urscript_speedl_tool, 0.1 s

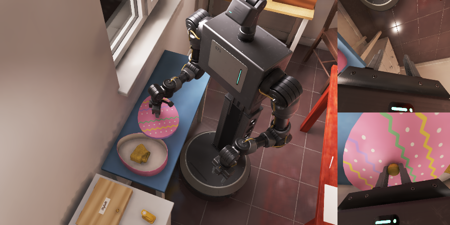R -74 1489 974, 0 100 0, -8 0 -100, 28. L 252 1470 573, -11 99 -10, 62 -1 -78, 56. Base. Camera 1610, 0 84 55, 100 0 0

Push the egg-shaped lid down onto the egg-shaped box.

speedl(in_tool([-0.067, 0.155, 0.004, 0.01, 0.01, -0.71]), a=5) # right
rq_move(255) # right
speedl(in_tool([0.000, 0.000, 0.000, 0.00, 0.00, 0.00]), a=5) # left
rq_move(126) # left
set_base([0.000, 0.000, 0.00])
